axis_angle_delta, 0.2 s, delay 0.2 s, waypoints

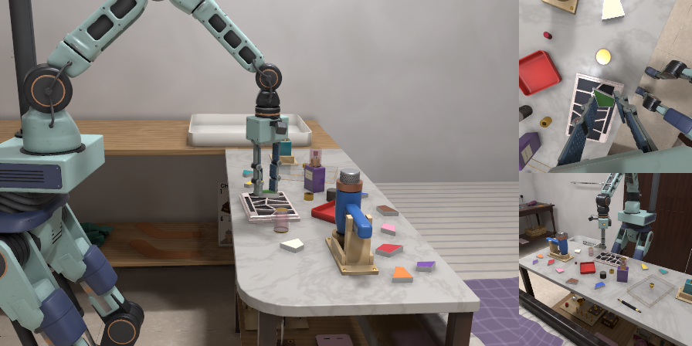R 540 113 94, 0 -2 -100, -74 -67 1, 38. Base. Camera 594 -1303 537, -5 96 -28, 100 5 2

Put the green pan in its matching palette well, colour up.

position: -1.0 2.6 -1.6; rotation: 0.13 -0.15 -0.98 2.5; gripper: 2.9
